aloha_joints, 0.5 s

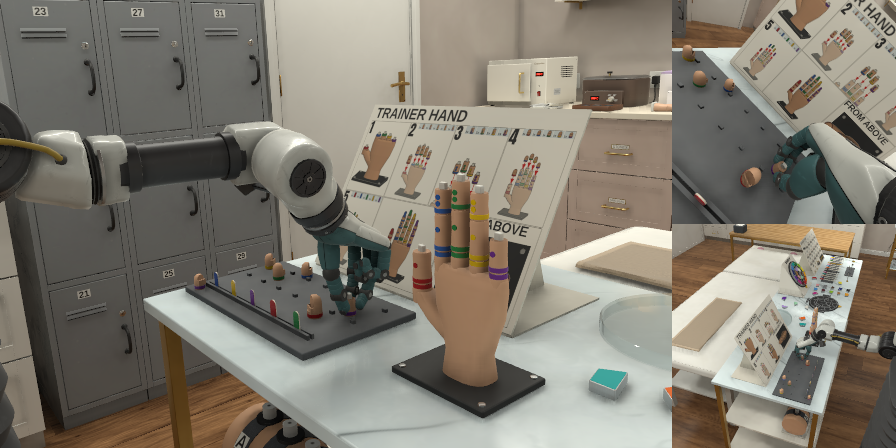R joints 17 17 72 29 -54 -21, 525 -342 31, 0 0 -100, 98 21 0, 8, tips 14 35 124, 24 58 126, 6 58 125, -10 40 64, -21 39 57. Torso joints 453. Base. Camera 44 -962 331, 58 78 -24, 79 -61 -5
[0.292, 0.303, 1.260, 0.514, -0.950, -0.375, 0.09, 0.014, 0.035, 0.124, 0.024, 0.058, 0.126, 0.006, 0.058, 0.125, -0.010, 0.040, 0.064, -0.021, 0.039, 0.057, 0.453, 0.000, 0.000, 0.000]

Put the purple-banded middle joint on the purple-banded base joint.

[0.283, 0.314, 1.315, 0.509, -0.990, -0.348, 0.00, 0.017, 0.048, 0.121, 0.023, 0.051, 0.124, 0.006, 0.053, 0.123, -0.010, 0.040, 0.058, -0.021, 0.039, 0.053, 0.453, 0.000, 0.000, 0.000]
